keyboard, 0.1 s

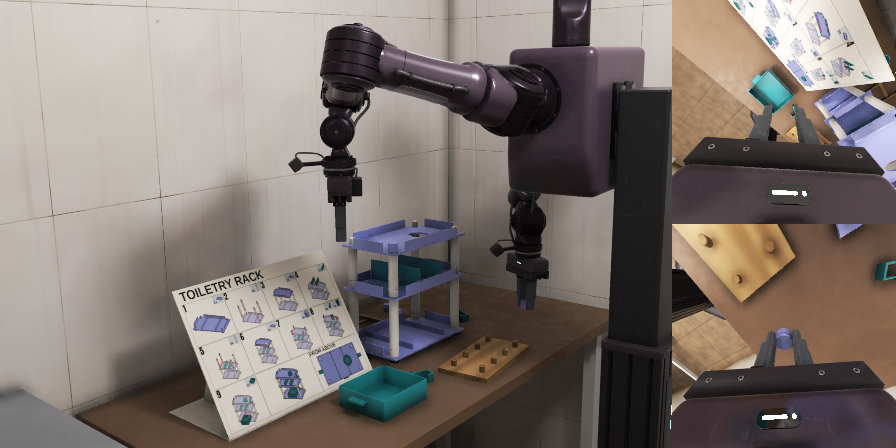R 458 595 1840, -1 100 0, -39 0 92, 23. L 2 336 1527, 1 100 0, 1 0 100, 34. Base. Camera 685, -1 20 98, 100 3 0

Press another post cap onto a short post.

R> a5 r23 s1 q1 x23
